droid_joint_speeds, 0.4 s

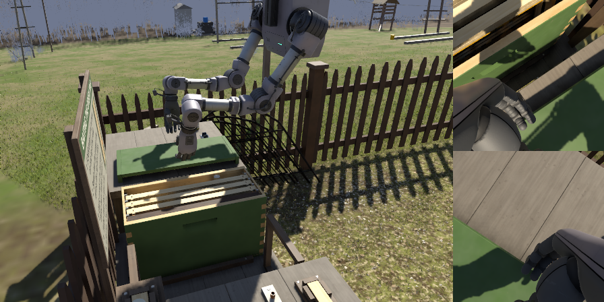R joints 27 -11 71 5 -92 99, 573 -107 120, 12 79 -61, 1 -61 -79, 35, tips 15 22 124, 23 72 125, 5 72 126, -13 72 121, -33 72 109. L joints 25 -8 74 7 -89 95, 578 130 121, 14 -79 -60, -9 -61 78, 35, tips 15 -22 124, 23 -72 125, 5 -71 125, -13 -72 122, -33 -72 109. Torso joints 606. Base. Camera 777 1404 783, -28 -84 -47, -95 32 -1

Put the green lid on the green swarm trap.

[0.02, 0.04, -0.36, 0.02, 0.36, 0.01, 0.64, 0.000, 0.000, 0.000, 0.000, 0.000, 0.000, 0.000, 0.000, 0.000, 0.000, 0.000, 0.000, 0.000, 0.000, 0.000, 0.15, 0.05, -0.57, 0.06, 0.27, 0.01, 0.64, 0.000, 0.000, 0.000, 0.000, 0.000, 0.000, 0.000, 0.000, 0.000, 0.000, 0.000, 0.000, 0.000, 0.000, 0.000, 0.000, 0.000, 0.000, 0.000]
